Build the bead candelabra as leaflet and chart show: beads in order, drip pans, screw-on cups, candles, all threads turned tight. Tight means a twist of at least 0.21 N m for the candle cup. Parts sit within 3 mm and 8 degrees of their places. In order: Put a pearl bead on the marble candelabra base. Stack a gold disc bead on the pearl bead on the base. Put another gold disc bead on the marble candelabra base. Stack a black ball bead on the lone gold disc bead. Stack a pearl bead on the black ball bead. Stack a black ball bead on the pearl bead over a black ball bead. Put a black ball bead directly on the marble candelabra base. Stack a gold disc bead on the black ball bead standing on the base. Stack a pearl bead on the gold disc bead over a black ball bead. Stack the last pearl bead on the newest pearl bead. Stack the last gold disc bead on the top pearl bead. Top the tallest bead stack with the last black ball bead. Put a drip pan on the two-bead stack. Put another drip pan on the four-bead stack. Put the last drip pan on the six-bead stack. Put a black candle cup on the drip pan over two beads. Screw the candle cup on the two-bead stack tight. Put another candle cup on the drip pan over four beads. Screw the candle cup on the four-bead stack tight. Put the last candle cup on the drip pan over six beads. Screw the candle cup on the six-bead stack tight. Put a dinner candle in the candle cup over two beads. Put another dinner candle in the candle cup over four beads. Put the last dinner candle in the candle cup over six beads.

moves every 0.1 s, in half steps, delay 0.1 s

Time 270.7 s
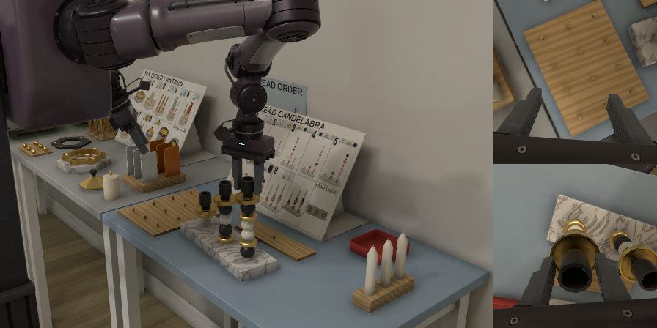C519 R504618559500600500404500528042e520511497 L433620642544590507516500401070e335526650

R500498498502394500500
R499500496500394500500
R498500498500394500500e501504506
R498498498500394500500
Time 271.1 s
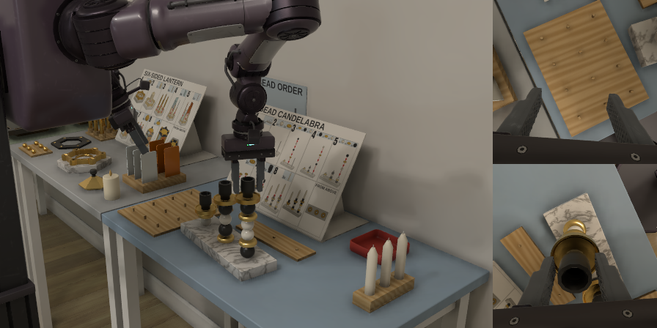C519 R504618559500600500414500449042e520512497 L433620642544590507516500401070e335526650

R499500496500394500500
R500500498500394500500e500504502
R500498498500394500500
R499498496500402500481
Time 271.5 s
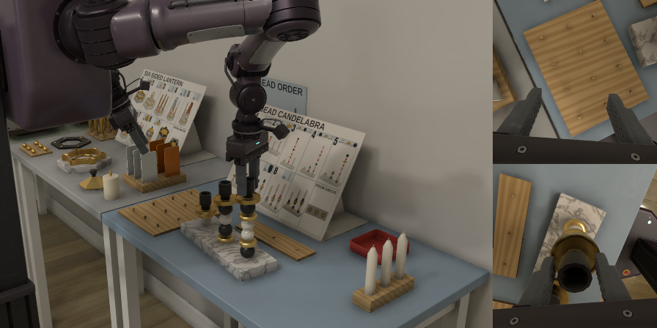C519 R504618559500600500469500405042e520512497 L433620642544590507516500401070e335526650

R500498498500436500500
R498498498500474500500
hold
R499500496
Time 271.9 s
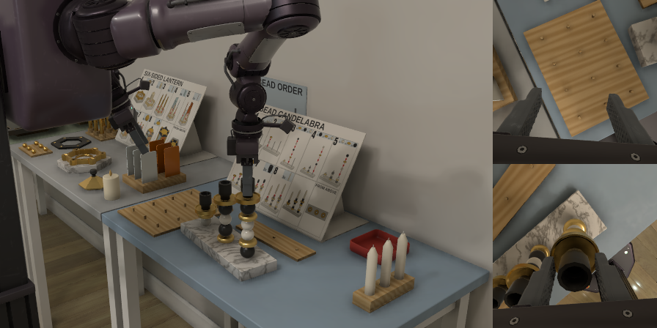C519 R504618559500600500498500400042e520510497 L433620642544590507516500401070e335526650

R500500498500500500500
R500500498
hold
hold
hold
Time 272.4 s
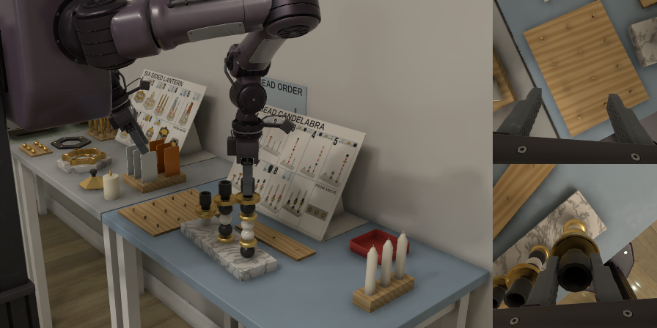C519 R504618559500600500498500400031e520510498 L433620642544590507516500401070e335526650

R499500496500546500500
R499500496500592500500
R499500496500604500500
R499500496500604500500
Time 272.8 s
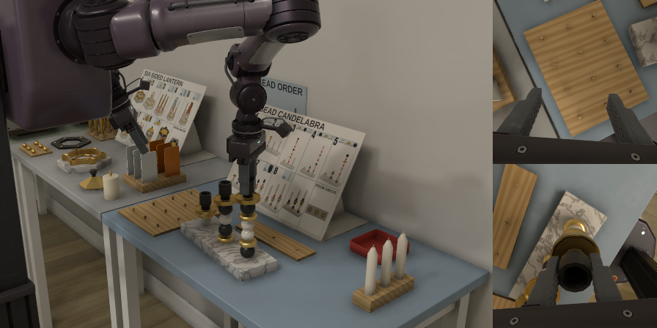C519 R504618559500600500446500416031e520514496 L433620642544590507516500401070e335526650

R499500496500606500500e502510498
R499500496500606500500
R499500496500606500500
R499500496500606500500
